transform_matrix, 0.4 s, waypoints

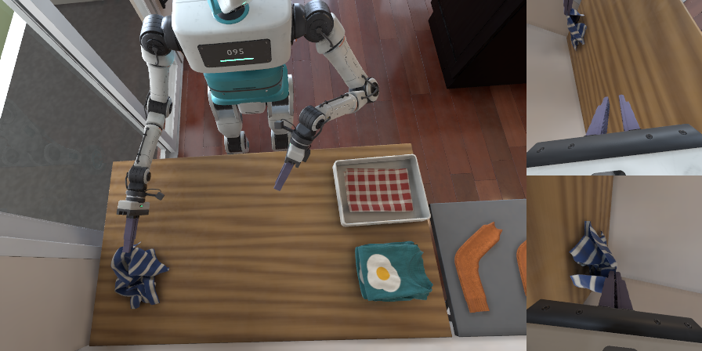R 656 -439 909, 97 -17 -20, 19 -4 98, 3. L 466 101 946, 57 -43 -70, -72 16 -68, 23. Base. Camera 735 101 1899, -30 -5 -95, 4 100 -7
right matrix: 0.174 0.193 0.966 0.656 0.985 -0.039 -0.170 -0.439 0.004 0.980 -0.197 0.909; gripper: 0.003
left matrix: -0.401 -0.719 0.568 0.466 -0.890 0.157 -0.428 0.101 0.219 -0.677 -0.703 0.946; gripper: 0.023
base: 0.000 0.000 0.000

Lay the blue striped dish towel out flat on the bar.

right matrix: 0.127 0.211 0.969 0.652 0.992 -0.032 -0.123 -0.419 0.005 0.977 -0.213 0.967; gripper: 0.004
left matrix: -0.422 -0.701 0.575 0.482 -0.848 0.081 -0.523 0.107 0.320 -0.708 -0.629 0.964
